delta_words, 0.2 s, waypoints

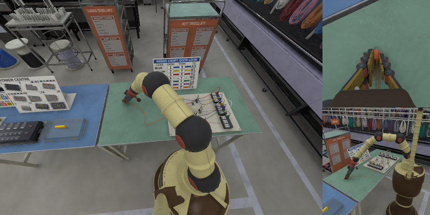R -326 866 628, -53 82 21, 37 0 93, 12. Base. Head -13 57. Camera 894, 0 84 54, 100 0 0

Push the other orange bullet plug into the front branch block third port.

R right 1 up 16 tipnear 1 cw 1 tipright 4 close 12 B500500500
